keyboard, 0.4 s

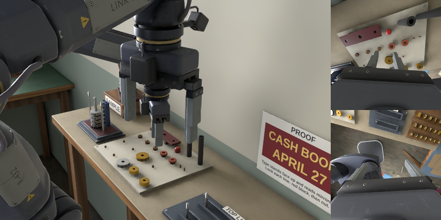R -9 268 555, 0 100 0, 78 0 -62, 110. L -21 516 974, -1 100 0, 21 0 -98, 41. Camera 567, 0 41 91, 100 0 0

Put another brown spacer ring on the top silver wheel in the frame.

L> d15 f19 s11 e1
